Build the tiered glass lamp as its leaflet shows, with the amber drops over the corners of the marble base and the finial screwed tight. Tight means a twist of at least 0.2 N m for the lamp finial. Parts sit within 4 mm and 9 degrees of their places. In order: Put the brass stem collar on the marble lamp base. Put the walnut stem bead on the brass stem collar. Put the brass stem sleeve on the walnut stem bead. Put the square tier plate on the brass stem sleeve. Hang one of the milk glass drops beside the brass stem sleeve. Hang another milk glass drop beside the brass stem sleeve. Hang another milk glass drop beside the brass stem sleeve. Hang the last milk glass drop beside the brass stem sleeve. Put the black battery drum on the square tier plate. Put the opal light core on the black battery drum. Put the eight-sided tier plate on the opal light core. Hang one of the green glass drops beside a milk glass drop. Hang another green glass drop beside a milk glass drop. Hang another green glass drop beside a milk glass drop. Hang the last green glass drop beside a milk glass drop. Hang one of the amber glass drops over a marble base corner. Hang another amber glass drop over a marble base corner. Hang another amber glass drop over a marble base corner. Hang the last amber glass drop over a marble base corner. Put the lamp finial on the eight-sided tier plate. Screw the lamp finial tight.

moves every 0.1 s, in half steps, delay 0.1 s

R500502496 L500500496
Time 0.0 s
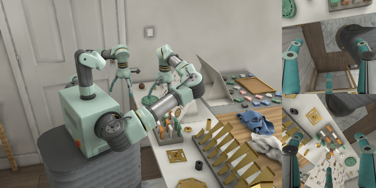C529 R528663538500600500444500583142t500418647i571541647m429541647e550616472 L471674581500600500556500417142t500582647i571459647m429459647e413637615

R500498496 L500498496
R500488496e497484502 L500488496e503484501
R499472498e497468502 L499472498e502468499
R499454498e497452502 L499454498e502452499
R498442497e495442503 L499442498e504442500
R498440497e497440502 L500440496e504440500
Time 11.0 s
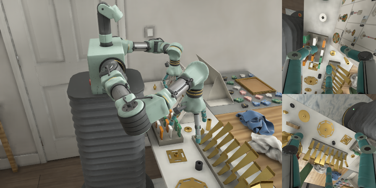C529 R547648448500600500486500599142t500418647i571541647m429541647e492609408 L550679583499600501556500583070t500543647i537479647m463479647e527633650

L554554398499498498500
L560566411e538524406
L565580426499498498500e528526416
L562594445e517534428
L557606460e508540438
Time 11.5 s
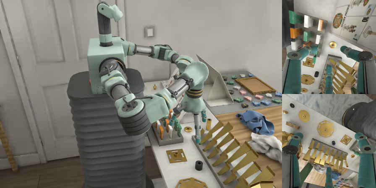C529 R547648447500600500486500599142t500418647i571541647m429541647e492609408 L562693567499600501555500583070t500543647i537479647m463479647e534639631

L549614476499498498500e500542451
L541620491
L532624506
L523622514
L513608520
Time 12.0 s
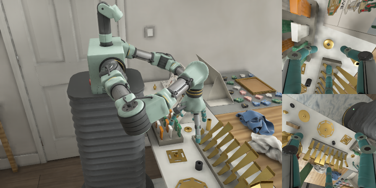C529 R547648448500600500486500599142t500418647i571541647m429541647e492609408 L571718564499600501555500584070t500543647i537479647m463479647e532650622

L506584520
L501552516
hold
hold
L498500501499500498500
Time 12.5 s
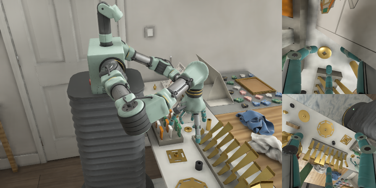C529 R547648448500600500486500599142t500418647i571541647m429541647e492609408 L572729566500600500555500584070t500543647i537479647m463479647e530657621

hold
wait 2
L497502502
L497514502
L497534499500498500500e500504486
L497548499500496500500e502508480
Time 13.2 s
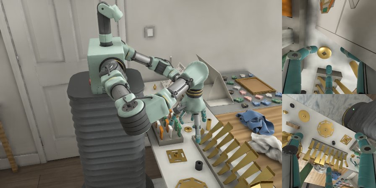C529 R547648448500600500486500599142t500418647i571541647m429541647e492609408 L572732566500600500554500584070t500543647i537479647m463479647e529657621

L499550498
L498538501
L498522501
hold
hold
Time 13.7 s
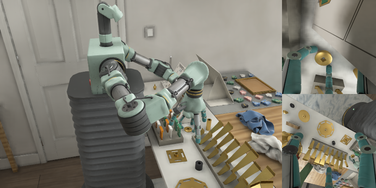C529 R547648448500600500486500599142t500418647i571541647m429541647e492609408 L572738566500600500553500585070t500543647i537478647m463478647e529659618

hold
Lt500496500i496502500m504502500
Lt500495500i491505500
Lt500495500m504503500
Lt500495500i496502500m504503500
Lt500495500i496502500m504503500
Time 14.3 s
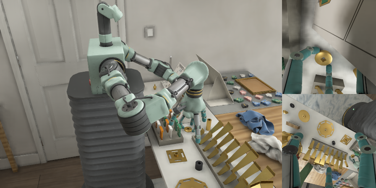C529 R547648448500600500486500599142t500418647i571541647m429541647e492609408 L572738566500600500553500585059t500538647i532482647m466481647e529660618

Lt500495500i501500500m504502500
Lt500499500i499501500m501500500
Lt500495498i491505498m508504498
Lt500489496i483510495m516509495
Lt500484494i477513491m522513491
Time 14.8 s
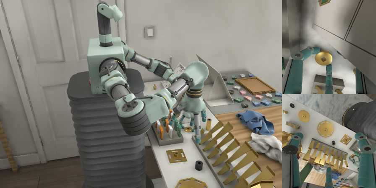C529 R547648448500600500486500599142t500418647i571541647m429541647e492609408 L572738566500600500553500585049t500529645i530484646m469484646e529660618

Lt500489496i480510492m520510492
Lt500510504i499496501m502497501
Lt500514505i500495502m503493502
Lt500514505i500494502m503492502
Lt500504501i498494501m504495501
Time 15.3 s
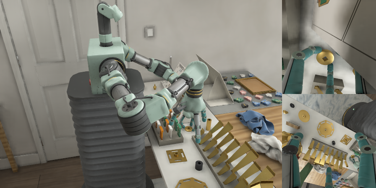C529 R547648448500600500486500599142t500418647i571541647m429541647e492609408 L573737566500600500553500585052t500533647i531486647m468485647e529659618

Li497494500m505496500
Lt500498499
Li496496500m506497500
Lm506498499
Li495498499
Li494499499m506499499
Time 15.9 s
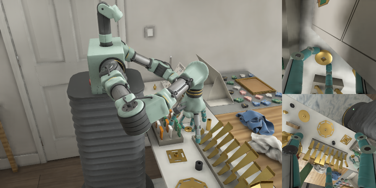C529 R547648448500600500486500599142t500418647i571541647m429541647e492609408 L573737566500600500553500585053t500533646i531481647m469482647e529659618

Lm507499499
Li493500499
Lm507500498
L494502499i492501499m508500498
L496484500
L496460500m509501498
L496420498i491502498
L494390494
L489370486i490503497m509502498
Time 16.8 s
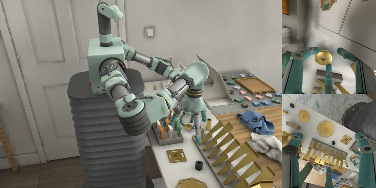C529 R547648448500600500486500599142t500418647i571541647m429541647e492609408 L572727566500600500553500585053t500533646i531481647m470482647e531654622

L483366477i489503497
L476366473501488502500i489503497m510503498
L469366470501474502500i489503497
L461366475498460501500i489504497m511503497
L452368483498454501500
